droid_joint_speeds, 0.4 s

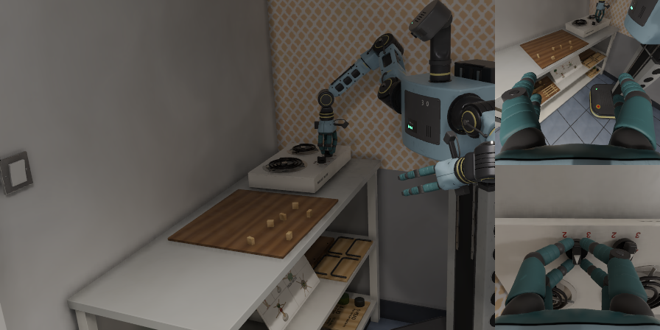R joints 40 132 -80 114 111 -52 -69, 187 -577 98, 0 0 -100, 68 73 0, 7, tips 19 -12 130, 19 11 131, -19 11 131, -19 -13 130. L joints 0 68 31 82 -46 115 -165, 360 420 304, 5 -90 -43, -100 -5 -2, 112, tips 19 66 131, 19 -66 131, -19 -66 131, -19 66 131. Torso joints 684. Base. Camera 1090 1534 775, -24 -92 -30, -96 28 -9

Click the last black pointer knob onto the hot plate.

[-0.01, -0.04, -0.02, -0.02, -0.02, 0.03, 0.01, 1.00, 0.000, 0.000, 0.000, 0.000, 0.000, 0.000, 0.000, 0.000, 0.000, 0.000, 0.000, 0.000, 0.00, 0.00, 0.00, 0.00, 0.00, 0.00, 0.00, 0.00, 0.000, 0.000, 0.000, 0.000, 0.000, 0.000, 0.000, 0.000, 0.000, 0.000, 0.000, 0.000, 0.000, 0.000, 0.000, 0.000]
